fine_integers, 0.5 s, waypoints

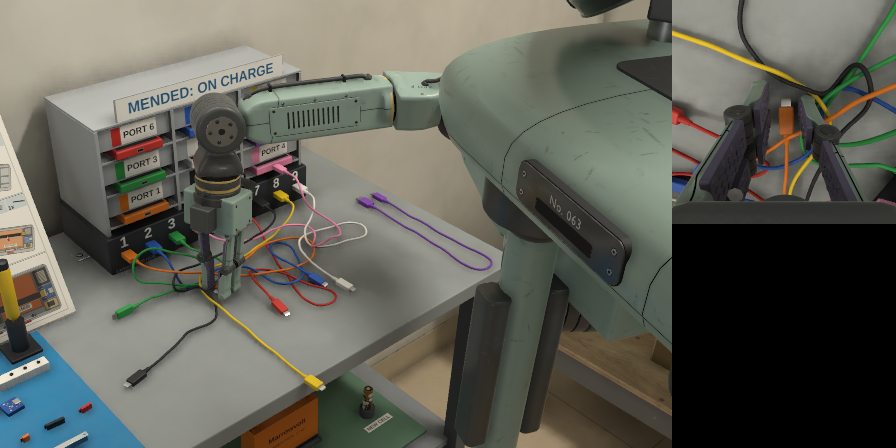R 611 305 22, -7 6 -100, 72 69 -1, 24. Base. Camera -392 491 737, 80 -29 -52, -33 -94 2
61114,30453,2231,-12041,-28051,-404,2398,0,0,0

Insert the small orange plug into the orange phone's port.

62648,28968,2253,-12065,-28052,-439,2412,3,4,0
